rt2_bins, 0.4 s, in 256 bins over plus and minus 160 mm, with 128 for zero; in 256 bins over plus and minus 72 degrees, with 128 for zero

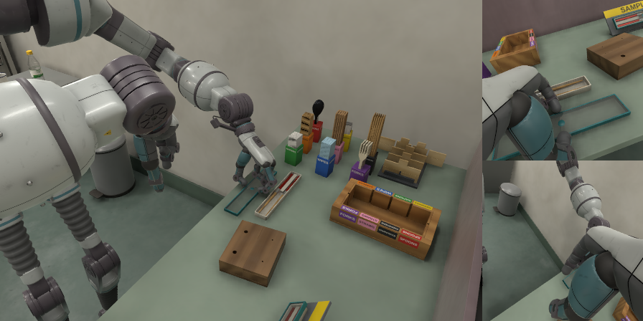R 471 149 270, 0 0 -100, -64 77 0, 31, tips 21 23 153, 21 94 155, 9 54 93. L 438 465 9, 9 -33 -94, -98 -17 -3, 23, tips 25 -28 134, 25 -87 135, 9 -55 79. Camera 976 -158 706, -56 59 -58, 73 68 0

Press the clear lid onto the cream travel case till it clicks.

0 128 128 128 128 128 128 190 128 128 128 128 128 128 128 128 128 139 134 163 128 128 128 239 128 128 128 128 128 128 128 128 128
